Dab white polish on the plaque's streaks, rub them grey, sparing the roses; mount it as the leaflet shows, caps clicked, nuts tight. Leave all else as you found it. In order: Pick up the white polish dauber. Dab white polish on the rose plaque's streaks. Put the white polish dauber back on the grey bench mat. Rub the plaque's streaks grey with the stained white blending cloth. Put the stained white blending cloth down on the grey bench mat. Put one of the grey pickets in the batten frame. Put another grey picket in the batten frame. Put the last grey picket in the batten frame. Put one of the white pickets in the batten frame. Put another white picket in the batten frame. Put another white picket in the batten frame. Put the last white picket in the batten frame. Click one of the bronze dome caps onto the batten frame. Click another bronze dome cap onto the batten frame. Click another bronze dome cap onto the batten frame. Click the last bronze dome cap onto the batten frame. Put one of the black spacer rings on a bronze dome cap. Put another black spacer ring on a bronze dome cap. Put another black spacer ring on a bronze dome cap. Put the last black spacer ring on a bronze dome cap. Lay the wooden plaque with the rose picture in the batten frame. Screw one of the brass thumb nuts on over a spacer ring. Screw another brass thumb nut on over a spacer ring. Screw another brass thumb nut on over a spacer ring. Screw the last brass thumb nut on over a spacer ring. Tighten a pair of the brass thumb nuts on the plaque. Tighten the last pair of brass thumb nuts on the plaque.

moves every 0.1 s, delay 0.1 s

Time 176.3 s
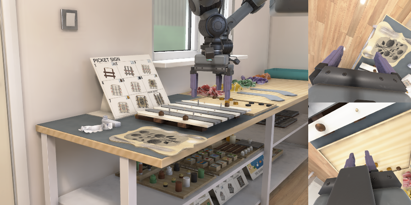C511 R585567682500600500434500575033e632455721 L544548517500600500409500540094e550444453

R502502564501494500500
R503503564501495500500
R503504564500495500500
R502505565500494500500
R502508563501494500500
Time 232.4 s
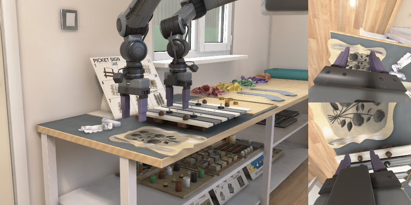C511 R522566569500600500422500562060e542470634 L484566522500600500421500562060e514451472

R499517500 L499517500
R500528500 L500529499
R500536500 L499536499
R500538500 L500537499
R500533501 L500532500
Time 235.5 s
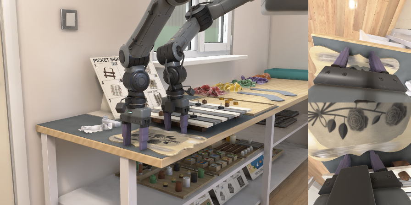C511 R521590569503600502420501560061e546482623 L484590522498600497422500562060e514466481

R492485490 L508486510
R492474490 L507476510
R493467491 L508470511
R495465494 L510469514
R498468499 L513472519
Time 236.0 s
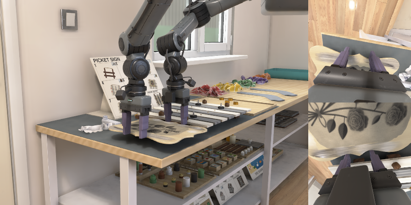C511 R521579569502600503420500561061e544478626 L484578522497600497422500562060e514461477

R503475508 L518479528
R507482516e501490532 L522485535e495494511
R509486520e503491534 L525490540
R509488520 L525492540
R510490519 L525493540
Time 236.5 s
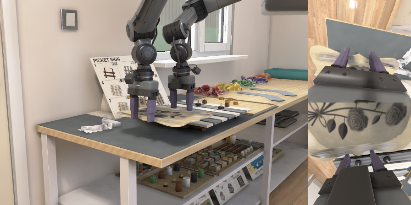C511 R527570580502600503420500560061e544472641 L491569534497600497421500562060e512455479

R510492519 L526494540
R510493520 L526495540
R510493521 L525496541504501497500
R510494521 L525497541
R510494521e515493530 L525498541e498504525
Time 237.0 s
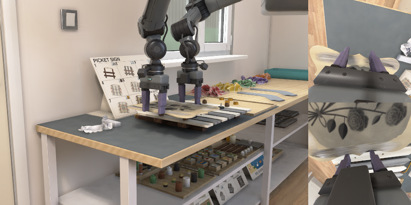C511 R537567596502600503421500561061e550471658 L500566550498600497422500562060e510457490

R510495520 L526498540e499504525
R509495520 L525497540e500505526
R510496521 L526498540e501507526
R510496522 L526498541e502507527
R510496521 L526498541e503507527
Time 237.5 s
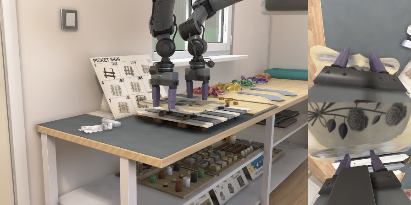C511 R546566613502600503421500561061e559468674 L510565567498600497422501563060e509459504

R510496520497503503500 L526499541e504506527
R510497520 L526499540
R510498521 L526499540
R510498522 L526500541
R510499521 L526500541
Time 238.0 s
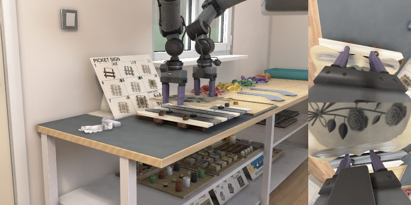C511 R556566629502600503421500561061e572465688 L519565583498600497422500563060e511461520

R508500519 L525501538
R506500516 L524501535
R503501510 L520502529
R499503504e513495507 L516504523
R494504497 L512505515
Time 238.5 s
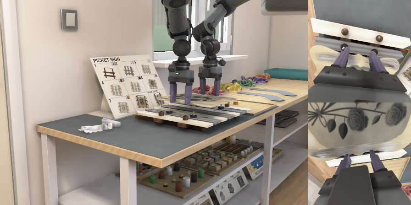C511 R564567641502600503421500562061e588462698 L526567596498600497423500563060e516464533

R492504493 L509505512
hold
L509500510
hold
hold
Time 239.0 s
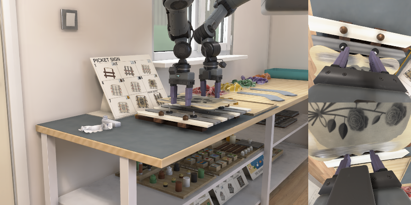C511 R564569642502600503421500562061e589462698 L527569597498600497423500563060e518466535

R490503492496501503500 L509503510
R490507492 L509507510503498497500
R491508492496501503500 L509508510
R491506492496501503500 L509507510
R491504492 L509505511503499498500
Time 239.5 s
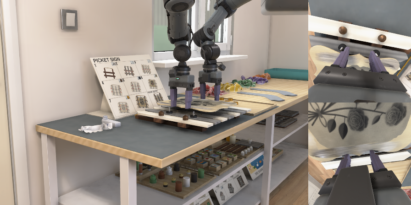C511 R564573642502600502421501561061e589463698 L527572596498600496422501563060e518468536

R491504492 L509504511
R492504492 L509504511
R492504491 L509505510
R491504491 L509505510
R491503491 L509505510
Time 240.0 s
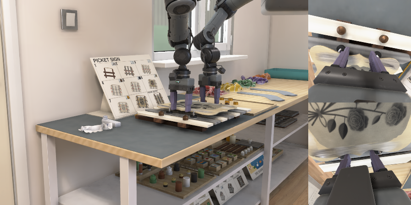C511 R564576643502600502421501561061e589465698 L527575597498600495422501563060e520469537

R491503491 L509505510
R492503492 L509505510
R492501492
hold
R492501492
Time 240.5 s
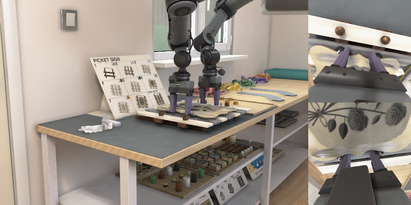C511 R564578642502600501421501561061e589466697 L527578597498600496422501563060e520471537

hold
hold
R494500495 L507499507
R497500498 L504499504
R500500502 L501498500
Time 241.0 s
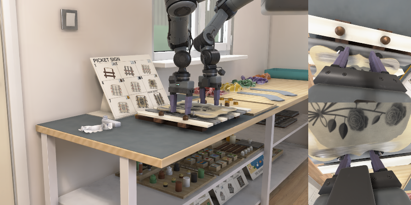C511 R564578642502600500421501561061e589466698 L527578597498600496422501563060e520471537

R503499505 L498499497
R503499504 L497500496
R502500502
hold
hold
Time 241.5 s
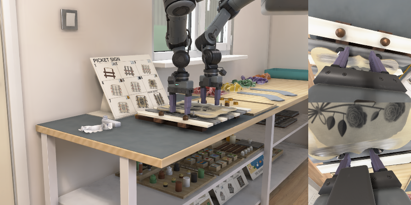C511 R564578644500600499421501562060e593465699 L526577595500600499422501562060e519471534

R500492500 L500493500e497493500
R500484500 L500485499
R500478502 L499475499
R503475505500501500477 L499468495500498500500
R512479516500503499500 L498466480500491500500
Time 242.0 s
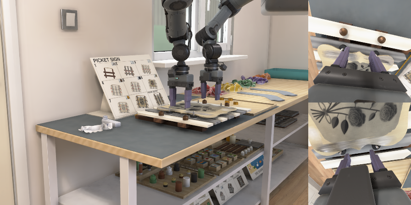C511 R565570644499600499422500562060e595462701 L526569595500600499421500562060e517467532

R522485528500506499500e540481513 L496467464500483500500e483481462
R531491539500511500500e557478513 L495474452500477500500e483475454
R536494548500516500500 L496480446500474499500e488481449
R540498552500518499500 L496485442500473499500e493489442
R540501552500518500500 L495489441500472500500e497486442
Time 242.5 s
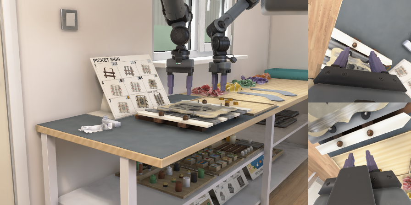C511 R580563665500600499436501577037e620452707 L524554572500600500404500528060e509456511

R539504551501518500500 L495491440500472500500e502483444
R539506552501518500500 L495493441500473499500e507485441
R538511551500518500500 L495494442500473499500
R537516548500517500500 L496494445500475499500
R529523539501513500500 L497496453499481500500
